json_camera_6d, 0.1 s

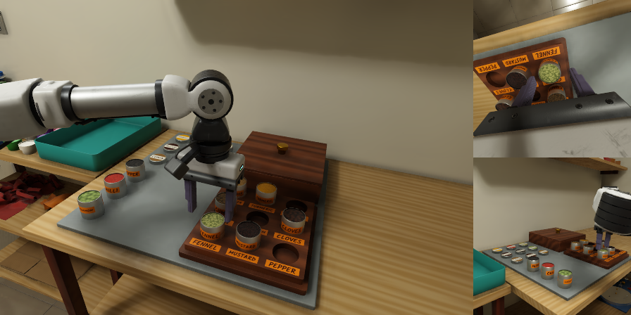R -50 100 535, -5 88 48, -95 -19 26, 66. Base. Camera 1302, 5 -88 -48
{"arm": {"position": [-0.050, 0.100, 0.535], "rotation": [-0.323, 0.437, -0.839, -0.945, -0.194, 0.263], "gripper": 0.066}, "base": [0.000, 0.000, 0.000]}

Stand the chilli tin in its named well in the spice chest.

{"arm": {"position": [-0.079, 0.073, 0.542], "rotation": [-0.314, 0.438, -0.842, -0.948, -0.190, 0.255], "gripper": 0.066}, "base": [0.000, 0.000, 0.000]}
